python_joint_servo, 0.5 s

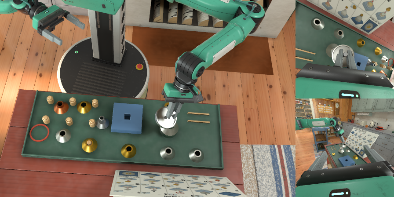R joints 77 45 -75 144 25 -32 -132, 409 40 317, 35 93 -7, 91 -32 25, 110. L joints 59 82 -52 117 -100 73 57, 550 445 171, 45 -9 -89, 34 -90 27, 11. Torso joints 565. Base. Camera 1094 403 1233, -48 -5 -88, -22 97 7
right.servo_j([1.350, 0.786, -1.313, 2.511, 0.443, -0.552, -2.312])
right.gripper.move(0.110)
left.servo_j([1.033, 1.440, -0.899, 2.036, -1.747, 1.274, 1.001])
left.gripper.move(0.011)
torso.move(0.565)
base.move(0.000, 0.000, 0.000)

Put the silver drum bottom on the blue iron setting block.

right.servo_j([1.349, 0.787, -1.313, 2.510, 0.443, -0.551, -2.312])
left.servo_j([1.047, 1.307, -0.922, 2.191, -1.984, 1.400, 1.165])
left.gripper.move(0.000)
